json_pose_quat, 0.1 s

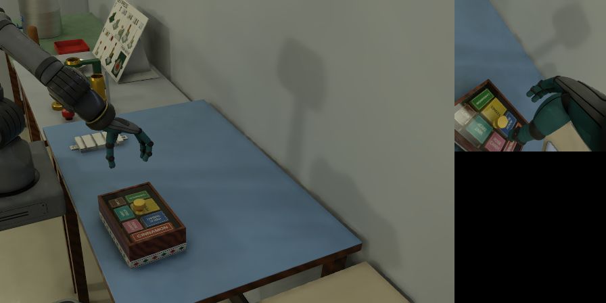R 303 -241 197, 0 -9 -100, 100 7 0, 60, tips 13 3 105, 20 76 105, 5 76 105. Base. Camera 50 -1176 771, 41 76 -50, 89 -45 3
{"arm": {"position": [0.303, -0.241, 0.197], "rotation": [0.033, 0.681, 0.731, -0.032], "gripper": 0.060, "thumb": [0.013, 0.003, 0.105], "index": [0.020, 0.076, 0.105], "middle": [0.005, 0.076, 0.105]}, "base": [0.000, 0.000, 0.000]}

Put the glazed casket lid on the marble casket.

{"done": true}
